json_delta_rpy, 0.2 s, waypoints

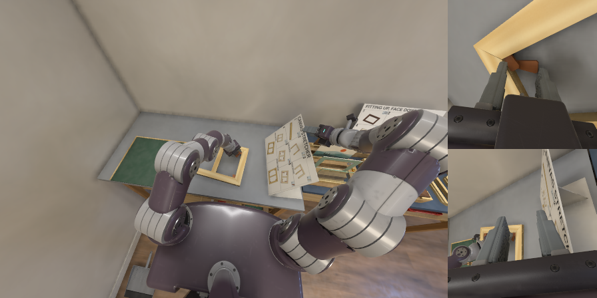R 525 -317 347, 69 39 -62, 4 -87 -50, 40. L 557 7 34, 28 -33 -90, -59 69 -43, 42. Base. Camera 14 9 878, 55 9 -83, 15 -99 0

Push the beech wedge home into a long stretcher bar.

{"right": {"position": {"x": 0.1, "y": 0.0, "z": -0.1}, "rotation": {"roll": -0.1, "pitch": 0.0, "yaw": 0.0}}, "left": {"position": {"x": -1.8, "y": -2.0, "z": -7.3}, "rotation": {"roll": 0.0, "pitch": -0.2, "yaw": -0.2}}}
